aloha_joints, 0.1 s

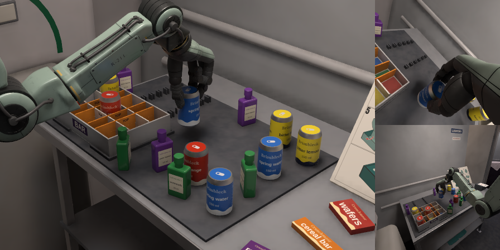R joints 35 12 104 15 -82 -23, 573 -256 1003, 1 -1 -100, 99 -16 1, 45, tips 19 24 149, 31 88 150, 8 88 150, -13 51 68. Torso joints 790. Camera -464 -716 1556, 80 36 -49, 40 -91 -1
[0.604, 0.213, 1.815, 0.261, -1.425, -0.407, 0.39, 0.019, 0.024, 0.149, 0.031, 0.088, 0.150, 0.008, 0.088, 0.150, -0.013, 0.051, 0.068, 0.790]

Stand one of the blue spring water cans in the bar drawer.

[0.550, 0.118, 1.962, 0.231, -1.472, -0.346, 0.26, 0.020, 0.040, 0.146, 0.030, 0.079, 0.149, 0.008, 0.079, 0.148, -0.013, 0.051, 0.068, 0.790]
